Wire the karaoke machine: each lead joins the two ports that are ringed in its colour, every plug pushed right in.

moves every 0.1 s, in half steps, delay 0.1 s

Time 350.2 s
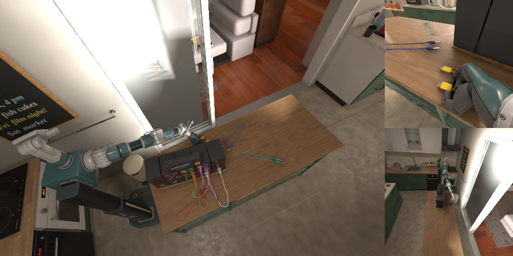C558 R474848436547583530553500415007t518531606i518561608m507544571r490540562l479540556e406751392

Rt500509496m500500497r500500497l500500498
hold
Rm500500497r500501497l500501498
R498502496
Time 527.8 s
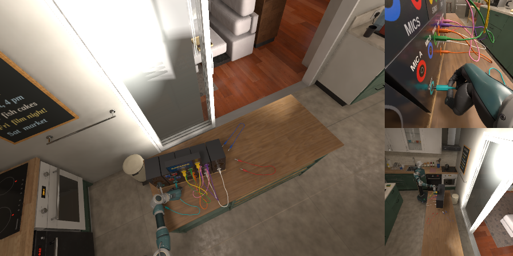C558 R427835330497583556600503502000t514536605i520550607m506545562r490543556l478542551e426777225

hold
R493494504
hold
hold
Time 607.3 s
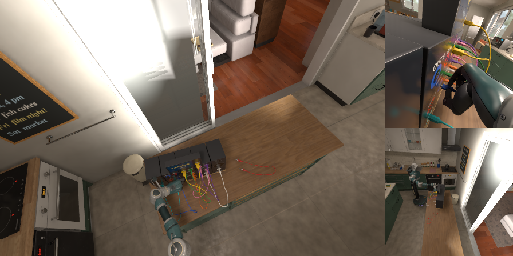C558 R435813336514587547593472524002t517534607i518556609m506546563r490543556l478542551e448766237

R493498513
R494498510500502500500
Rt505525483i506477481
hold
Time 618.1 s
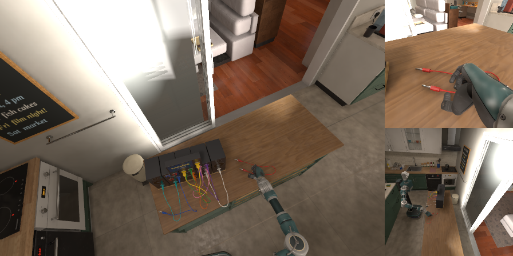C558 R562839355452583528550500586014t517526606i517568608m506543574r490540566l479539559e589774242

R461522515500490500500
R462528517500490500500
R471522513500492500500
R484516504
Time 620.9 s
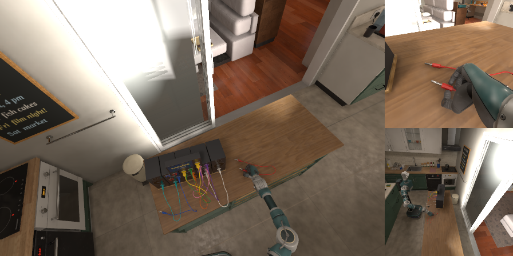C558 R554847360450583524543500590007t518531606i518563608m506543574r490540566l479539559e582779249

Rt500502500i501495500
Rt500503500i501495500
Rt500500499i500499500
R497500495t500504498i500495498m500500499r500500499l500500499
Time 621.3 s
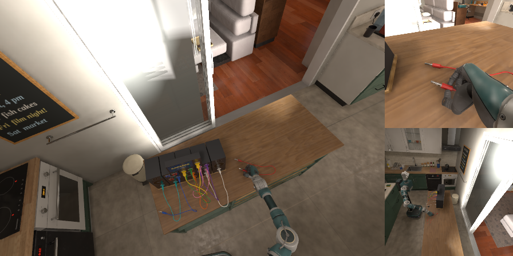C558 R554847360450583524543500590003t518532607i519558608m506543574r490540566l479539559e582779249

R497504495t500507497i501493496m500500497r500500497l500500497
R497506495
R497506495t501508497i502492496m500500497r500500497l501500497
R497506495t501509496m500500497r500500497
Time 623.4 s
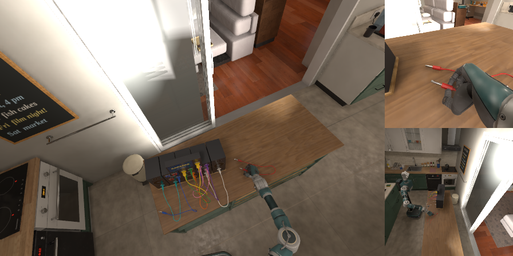C558 R554843360449583524543500590001t518534606i518557608m506545563r490543556l478541551e583778248

R502414495505500511500
R502396495507500514500
R504390494508500516500
R503384492509502518500
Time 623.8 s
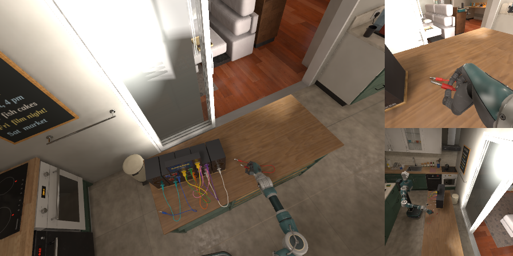C558 R555824359443577528543500590002t518534606i518557608m506545563r490543556l478542551e588773244

R504384491509502518500
R505384493509500518500
R504386494508500516500
R504388494506500517500e508478489
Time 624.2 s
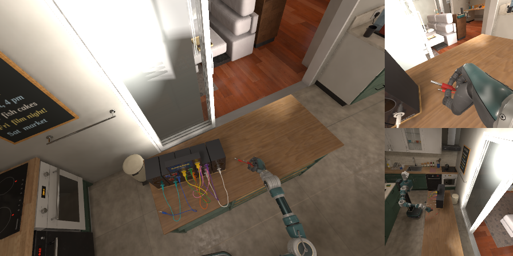C558 R556801358434568533544500590002t518534606i518557608m506545563r490543556l478542551e592768239

R504386494509500518500e507476492
R504384494509500518500
R504386494508500516500
R505386493509502518500
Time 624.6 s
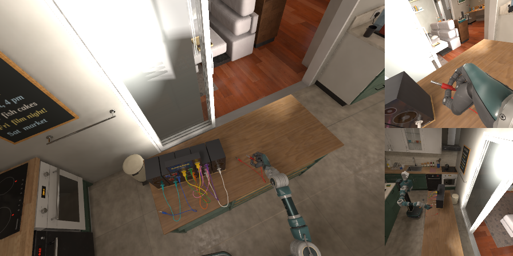C558 R557777358427557536545500590002t518534606i518557608m506545563r490543556l478542551e593763237

R504386494509502518500
R505386493509502518500
R503388492508500516500
R503388492508500516500
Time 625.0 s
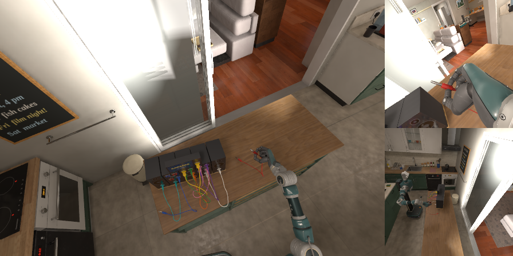C558 R558754357421546540546500589002t518534606i518557608m506545563r490543556l478542551e593760237

R501386493509500518500
R504386494509502518500e485466519
R504386494509502518500
R503386492508502516500
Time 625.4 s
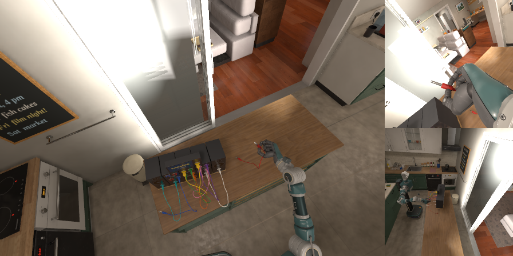C558 R559730357416533543546501589002t518534606i518557608m506545563r490543556l478542551e591755240

R500388491508500516500
R494390487510500515500
R485394479509500513500
R475398468505502511500
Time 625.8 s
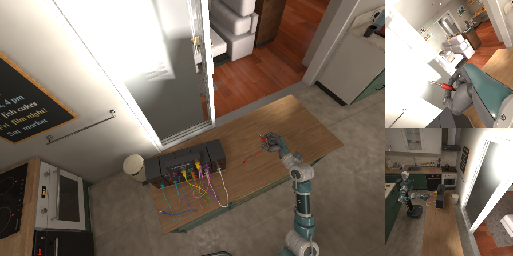C558 R559707355413521545546500589002t518534606i518557608m506545563r490543556l478542551e586747244

R468400458504502509500
R459402454506500508500
R456404453504500509500
R456404453504500509500
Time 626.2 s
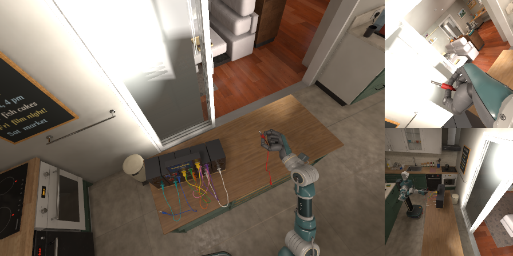C558 R552687348412514546546500589002t518534606i518557608m506545563r490543556l478542551e584740244

R455404451504498507500
R455406451505498506500e479452495
R455406451505500506500
R457404450504500509500
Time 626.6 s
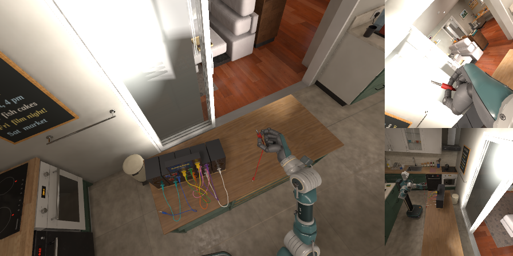C558 R544668339411508546546500589002t518534606i518557608m506545563r490543556l478542551e580731243

R456404453504500509500
R460414455504500507500
R464424460503500505500
R473442469503500505500
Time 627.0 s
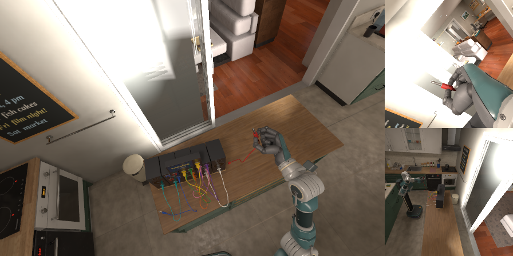C558 R536649330411502546546501589002t518534606i518557608m506545563r490543556l478542551e574721242

R480460479
R489480488
hold
hold
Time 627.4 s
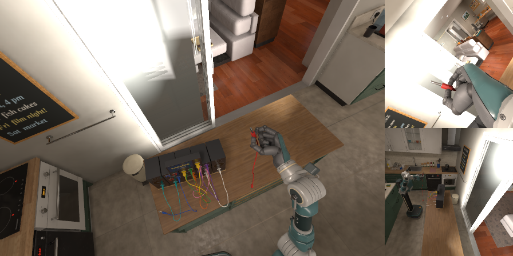C558 R532642326411500546546501589002t518534606i518557608m506545563r490543556l478542551e569715241

hold
R498498496
hold
hold
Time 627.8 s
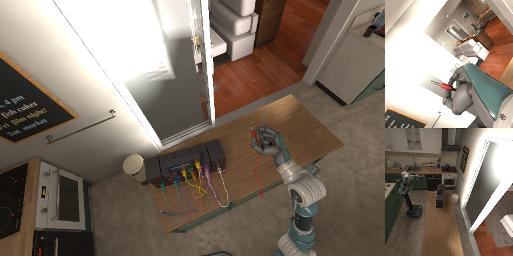C558 R533642327411500546546501589002t518534606i518557608m506545563r490543556l478542551e569715241

hold
B499505498
B498513496
B497523492
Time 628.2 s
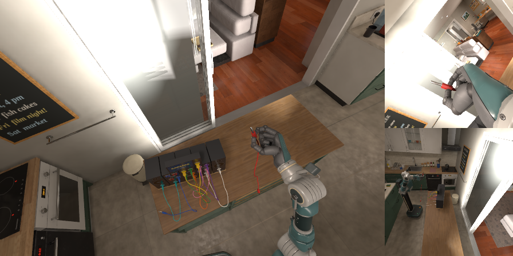C558 R533642326411500546546501589002t518534606i518557608m506545563r490543556l478542551e569715241

B496531490
B495540487
B494547485
B494554482
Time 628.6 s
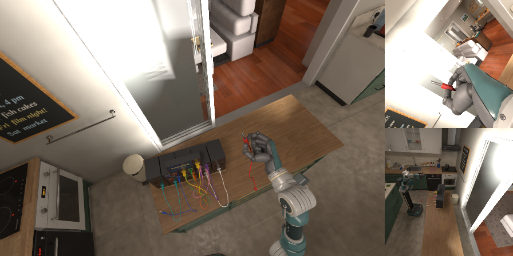C558 R524642320413500549549501587002t518534606i518557608m506545563r490543556l478542551e559715235

B493560480
B493565479
B492568478
B492571476
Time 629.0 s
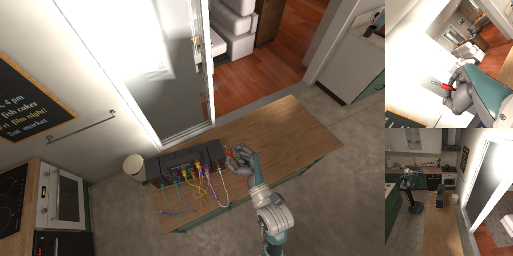C558 R509642310416500554554501584002t518534606i518557608m506545563r490543556l478542551e540715224

Rt502507497i502493496 B492573475
B492574475
B492574476
B492572476
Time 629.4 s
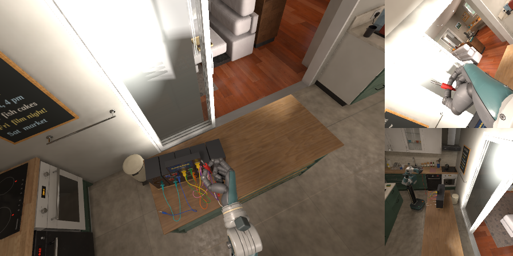C558 R490642299420500560560501580002t518534606i519557609m506545563r490543556l478542551e515715211

B492570477
B492565478
B492561480
B493555482
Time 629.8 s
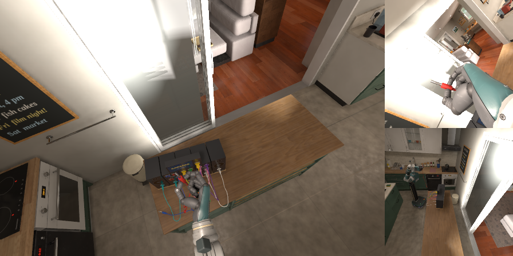C558 R471642291424500565565501576002t519534606i520557609m506545563r490543556l478542551e490715201

B494549484
B495541486
B496533489
B497525492
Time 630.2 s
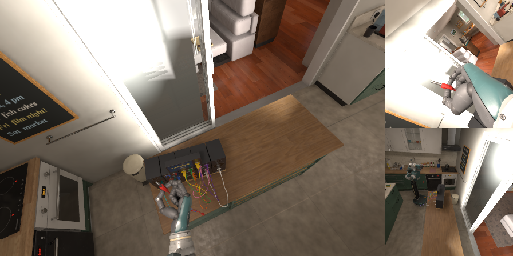C558 R458642285427500568568501573002t519534606i520557609m506545563r490543556l478542551e472715194

B498516495
hold
hold
hold
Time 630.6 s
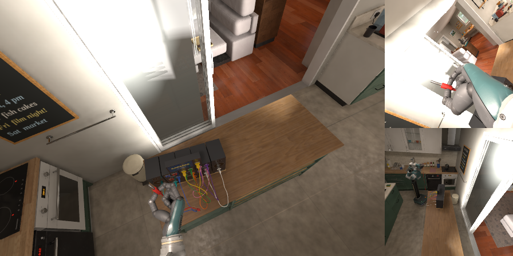C558 R454642284428500569569501572002t519534606i520557609m506545563r490543556l478542551e465715192

hold
hold
hold
hold
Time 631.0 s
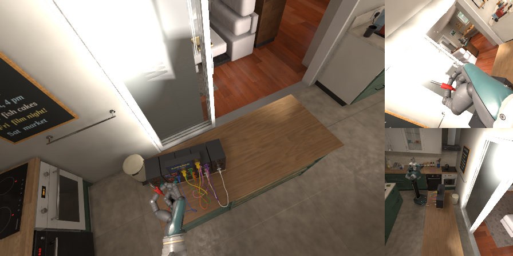C558 R455642284427500569569501573002t519534606i520557609m506545563r490543556l478542551e466715192

hold
hold
R496498497
R492498497
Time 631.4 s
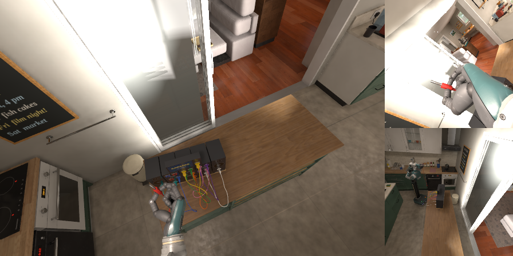C558 R455642284427500569569501573002t519534606i520557609m506545563r490543556l478542551e466715192

R489500496500502500500
R486502498500504500500
R480506501500506500500
R472508503502508499500
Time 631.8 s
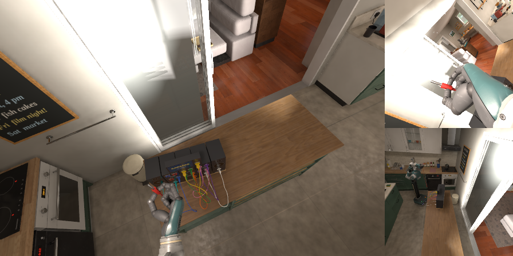C558 R453642284429500570570501571002t519534606i520557609m506545563r490543556l478542551e466715192

R464512505502510499500
R456514506502514499500
R450516507500516500500
R442518509501518502500
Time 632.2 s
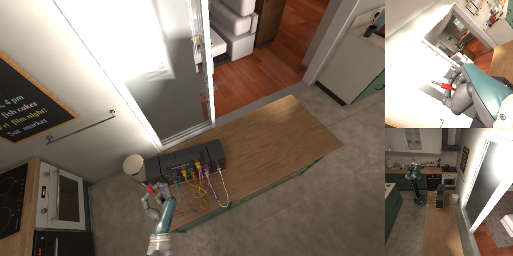C558 R446645286435499576576500565002t519534606i520557609m506545563r490543556l478542551e468717191

R434522511503520501500
R428526516502522499500
R423530521500522500500
R416534524501522502500
